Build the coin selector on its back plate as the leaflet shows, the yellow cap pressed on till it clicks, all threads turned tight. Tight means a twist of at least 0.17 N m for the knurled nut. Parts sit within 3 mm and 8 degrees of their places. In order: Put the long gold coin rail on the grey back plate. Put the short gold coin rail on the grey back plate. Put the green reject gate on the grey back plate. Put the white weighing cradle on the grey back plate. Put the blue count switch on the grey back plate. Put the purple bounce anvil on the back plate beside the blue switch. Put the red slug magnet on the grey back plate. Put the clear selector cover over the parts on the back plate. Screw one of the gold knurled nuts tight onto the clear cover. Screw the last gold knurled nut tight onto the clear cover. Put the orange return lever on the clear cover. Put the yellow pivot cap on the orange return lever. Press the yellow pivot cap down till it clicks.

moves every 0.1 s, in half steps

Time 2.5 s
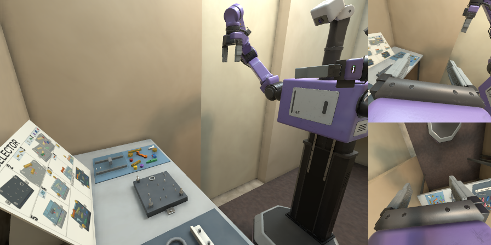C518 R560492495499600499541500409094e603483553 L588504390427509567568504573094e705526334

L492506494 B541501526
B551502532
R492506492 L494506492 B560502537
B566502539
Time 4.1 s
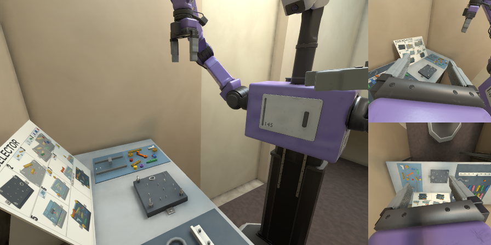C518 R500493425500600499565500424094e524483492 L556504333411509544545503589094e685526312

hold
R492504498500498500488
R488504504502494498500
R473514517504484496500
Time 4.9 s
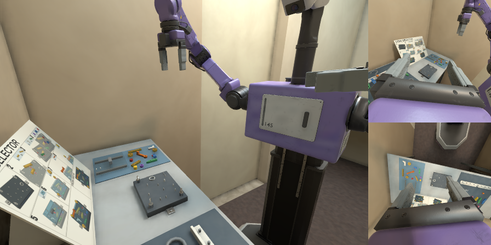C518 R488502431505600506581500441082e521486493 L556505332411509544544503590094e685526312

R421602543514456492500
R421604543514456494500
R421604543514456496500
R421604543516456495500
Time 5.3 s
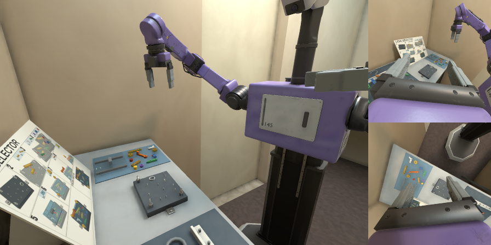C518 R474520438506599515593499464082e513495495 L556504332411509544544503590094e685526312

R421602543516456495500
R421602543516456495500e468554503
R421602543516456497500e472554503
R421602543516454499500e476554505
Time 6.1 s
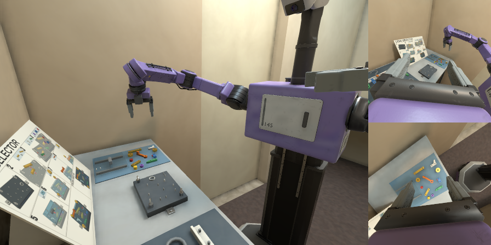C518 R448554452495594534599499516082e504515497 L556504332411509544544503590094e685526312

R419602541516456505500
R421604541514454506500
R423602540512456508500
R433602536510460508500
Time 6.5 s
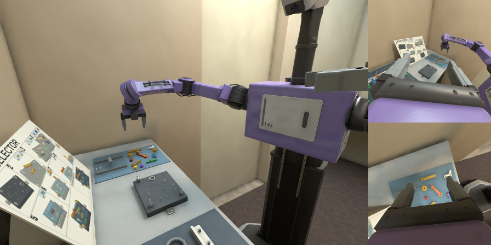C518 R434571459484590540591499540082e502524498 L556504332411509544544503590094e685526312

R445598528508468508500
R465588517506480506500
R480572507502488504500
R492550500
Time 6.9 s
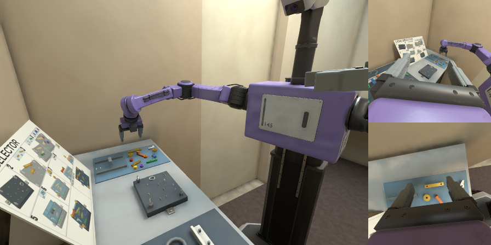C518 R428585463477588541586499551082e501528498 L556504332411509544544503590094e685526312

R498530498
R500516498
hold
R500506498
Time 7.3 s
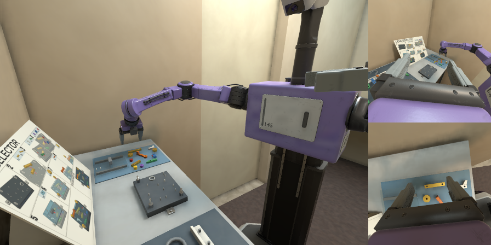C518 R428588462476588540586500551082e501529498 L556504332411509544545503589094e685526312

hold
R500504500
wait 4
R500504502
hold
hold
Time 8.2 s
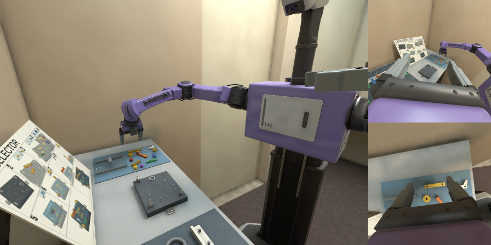C518 R428588463476588540586500551082e501529498 L556504332411509544545503589094e685526312

hold
R502504502
R506506504
R508510506500502500500
R512516508
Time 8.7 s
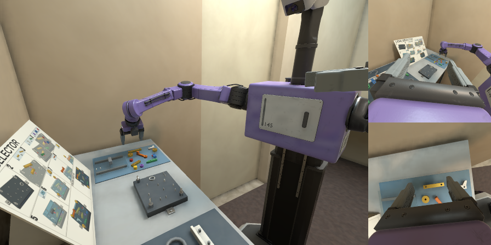C518 R429589463476588540586500551082e501530499 L556504332411509544545503589094e685526312

R510526508
R508536508500502500500
R504546504
R502554502
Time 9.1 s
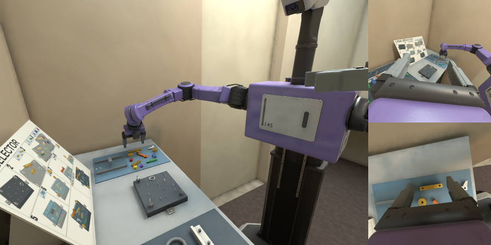C518 R430594464476588541586500550082e502531500 L556504332411509544545503589094e685526312

R502552500
R502544500
R500528500
R500516500
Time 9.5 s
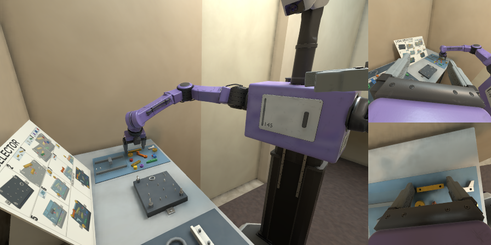C518 R431602464476588541586500550082e501532499 L556504332411509544545503589094e685526312

hold
hold
hold
R500502500500500500460
R500502500500500500460
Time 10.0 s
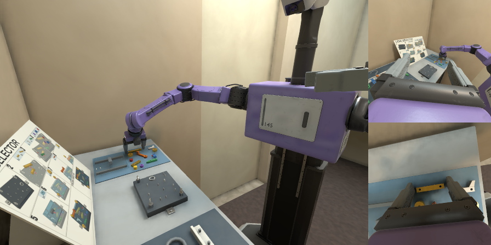C518 R431602464476588541586500550077e501532499 L556504332411509544545503589094e685526312

R500502500500500500460
R500502500500500500490
R500502500500500500490
R500502500500500500490
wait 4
R500492500
R500480500
R502454494500498500500e506498512
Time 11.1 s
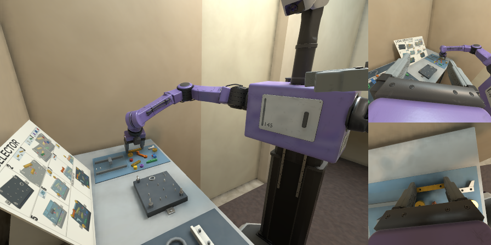C518 R431601464476588541586500550069e501532499 L556504332411509544545503589094e685526312

R505434484500494500500
R517426457500482500500
R528434429500468500500
R539458401500454500500
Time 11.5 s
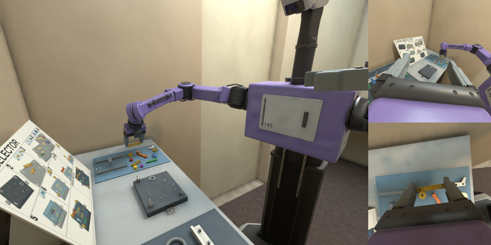C518 R433590459473588538582500558069e502530500 L556504332411509544545503589094e685526312

R544480385500448500500
R548496374500444500500
R548502372500442498500
R550502372500442498500e483492461
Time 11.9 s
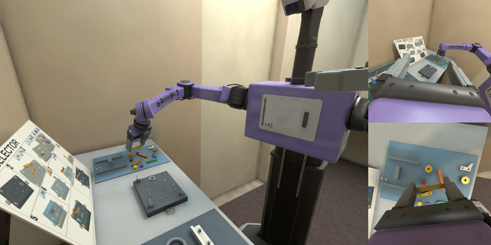C518 R441587438462588528560500580069e500528496 L556504332411509544545503589094e685526312

R550502372500442500500e483494459
R550502372500442500500e483496455
R550502372498442500500
R550504372498442498500
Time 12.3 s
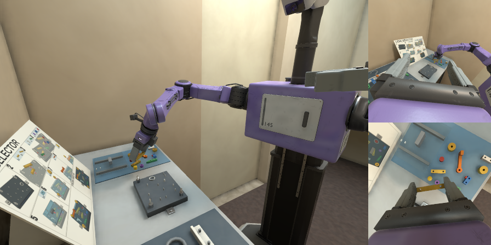C518 R449587417455588515529499596069e497527488 L556504332411509544544503590094e685526312

R548502372498442500500
R550502372498442500500e486496440
R548502374498442500500e488500438
R546502382498446500500e490502440
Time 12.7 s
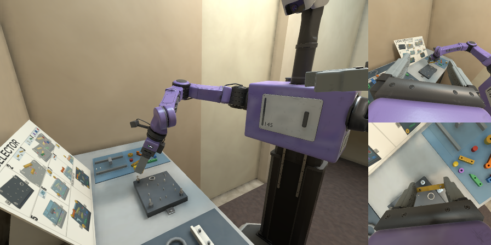C518 R458587395453588498496500600069e495526478 L556504332411509544544503590094e685526312

R541506395500452500500e492504442
R530518421500464500500
R520532449500476500500
R507540476498488500500
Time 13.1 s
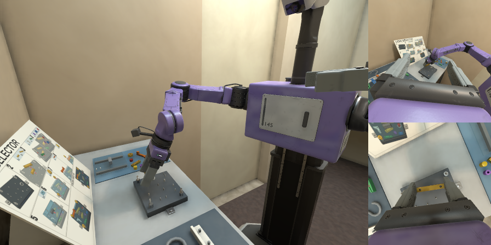C518 R464589380455588488472499596069e494528469 L556504332411509544544503590094e685526312

R504542492
R500532498
R500522500
hold
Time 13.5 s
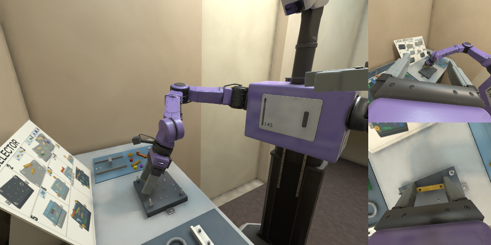C518 R464595379455588486470500595069e494529468 L556504332411509544545503589094e685526312

hold
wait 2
R502504502
R502506504
R502510504
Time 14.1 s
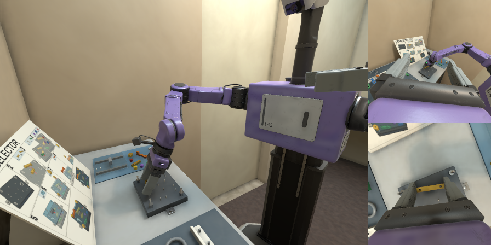C518 R464595379455588486470500595069e493530468 L556504332411509544545503589094e685526312

R500512502
R500514502
R500514500
R500512500
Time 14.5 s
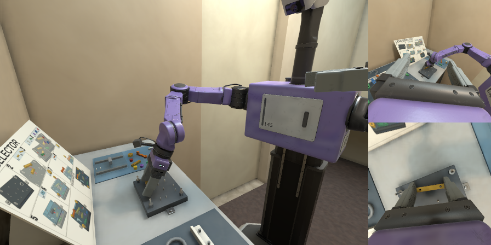C518 R464597379455588486470500595069e493530468 L556504332411509544545503589094e685526312

R500512500
hold
hold
hold
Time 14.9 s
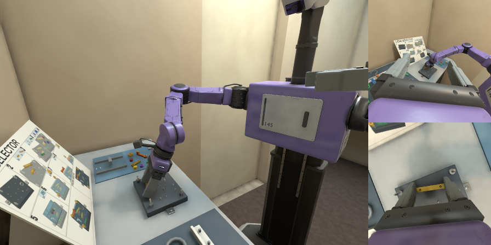C518 R464598379455588486470500595069e493531468 L556504332411509544545503589094e685526312

hold
R500506500500500500510
R500506500500500500507
R500504500
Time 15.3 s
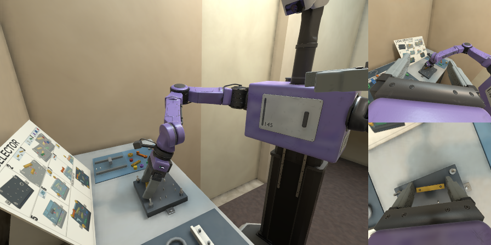C518 R464599379455588486470500595076e493531468 L556504332411509544545503589094e685526312

hold
R500496500
R500486500
R498464506500498500500
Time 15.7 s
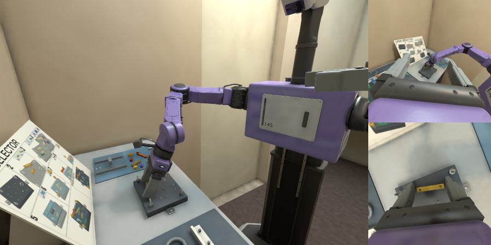C518 R464598379455588486470500595076e493530468 L556504332411509544545503589094e685526312

R493442516500494498500e503486528
R483438539500484498500
R470452567500474498500
R459476591500462500500
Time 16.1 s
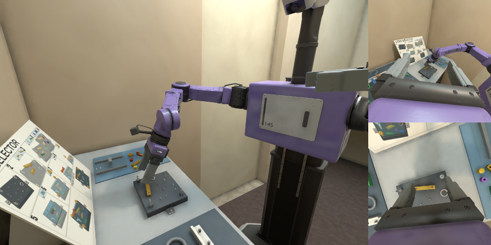C518 R461588386457589481461500592076e494529477 L556504332411509544545503589094e685526312

R451492606502456500500
R448500612502454500500
R450502612502454498500
R450502612500454498500
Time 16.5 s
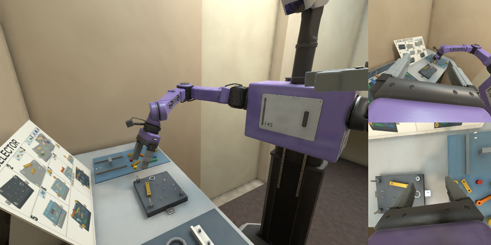C518 R452587405464589471438500578076e500531497 L556504332411509544545503589094e685526312

R450502612500452498500
R449502610500454500500
R453504602500456500500
R463510583500464500500
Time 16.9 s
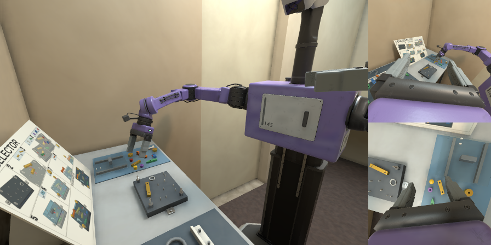C518 R444587423473589463419501559076e508534510 L556504332411509544545503589094e685526312

R474524557502474500500
R485536532
R492542514
R498536504500498500500
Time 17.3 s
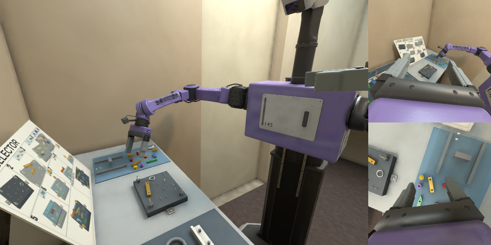C518 R441593429477589461415500552076e510535512 L556504332411509544545503589094e685526312

R500524500
R500514500
hold
hold
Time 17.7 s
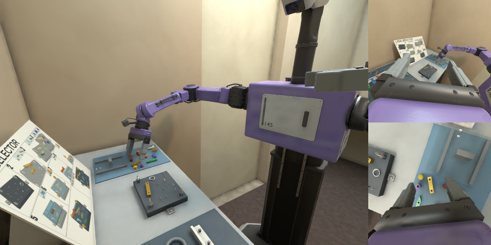C518 R441595429477589461414500552076e510535512 L556504332411509544545503589094e685526312

hold
R500504502500500500460
R502508502500500500460
R502516504500500500462
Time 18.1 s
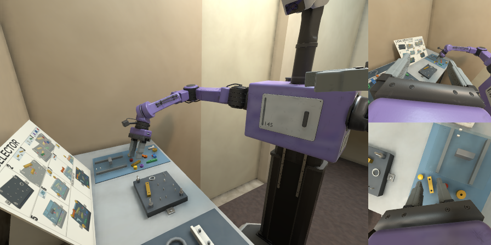C518 R441595429477589461414500552024e510536512 L556504332411509544545503589094e685526312

R502524502
R500532502
R500534502
R500532500
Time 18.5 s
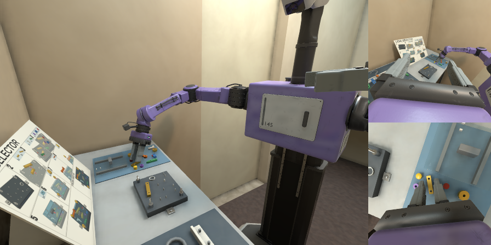C518 R441599430477589461414500552024e510536512 L556504332411509544545503589094e685526312

R502526500
hold
R500510500
R500504500
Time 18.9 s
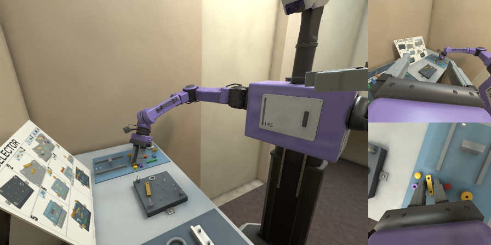C518 R442603430477589461414500552024e509536512 L556504332411509544545503589094e685526312

hold
hold
R500502500500502500476
hold
hold
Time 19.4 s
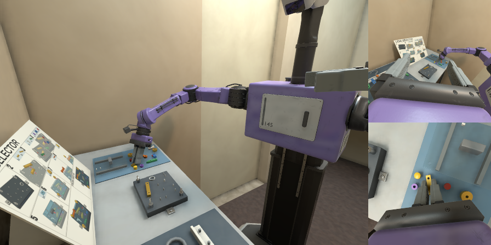C518 R442603430477589461415500552011e509536511 L556504332411509544545503589094e685526312

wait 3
R500492500
R500480500
R502454496500502500500
R506434492500508500500
